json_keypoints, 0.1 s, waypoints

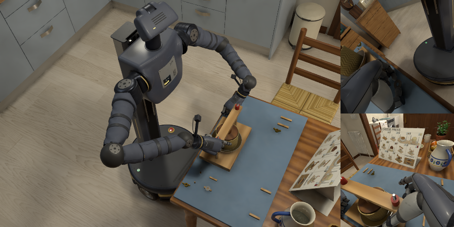R 456 -104 975, -14 64 -76, 98 18 -3, 69, tips 15 -10 124, 15 104 124, 6 44 74, -10 40 66, -21 39 59. L 360 203 767, 0 -2 -100, 34 94 -2, 10, tips 18 -30 106, 18 -64 107, 6 -45 64, -10 -41 58, -22 -41 52. Base. Camera 842 -858 2295, -40 46 -79, 81 57 -8
{"right": {"points": [473.4, -181.2, 1065.2, 412.5, -112.3, 976.1, 500.4, -96.6, 973.0], "thumb": [15.3, -10.3, 123.6], "index": [15.2, 104.2, 124.2], "middle": [6.4, 43.9, 74.3], "ring": [-9.8, 40.1, 66.2], "little": [-21.0, 39.2, 59.4]}, "left": {"points": [360.0, 205.5, 886.8, 364.7, 217.3, 766.6, 354.6, 189.6, 767.1], "thumb": [17.7, -30.1, 105.6], "index": [18.2, -64.4, 106.9], "middle": [6.1, -44.8, 64.3], "ring": [-9.7, -41.4, 57.8], "little": [-21.6, -41.2, 51.9]}, "base": [0.0, 0.0, 0.000]}

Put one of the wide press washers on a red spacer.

{"right": {"points": [473.6, -181.1, 1065.1, 411.9, -112.4, 976.0, 501.4, -96.4, 972.8], "thumb": [15.4, -11.7, 123.5], "index": [15.3, 105.6, 124.0], "middle": [6.4, 44.0, 74.1], "ring": [-9.9, 40.0, 66.1], "little": [-20.7, 39.2, 59.5]}, "left": {"points": [359.3, 205.6, 884.6, 362.0, 212.9, 764.5, 355.2, 194.1, 764.8], "thumb": [18.2, -32.7, 104.6], "index": [17.6, -62.3, 106.3], "middle": [6.2, -44.9, 64.4], "ring": [-9.8, -41.2, 58.0], "little": [-21.1, -40.7, 52.1]}, "base": [0.3, 0.0, 0.001]}
